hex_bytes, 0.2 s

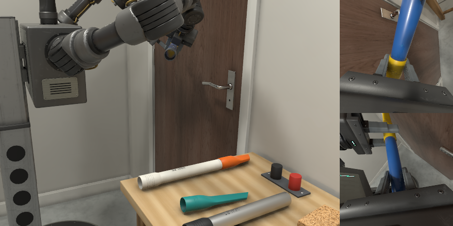R 11 123 1243, -27 66 70, 91 42 -4, 31. L 24 132 1364, 74 68 -3, -67 74 3, 35. Camera 463, 0 29 96, 100 -1 0

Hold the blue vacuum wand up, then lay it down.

8307FD824800800800FFF851800803800800800FFF
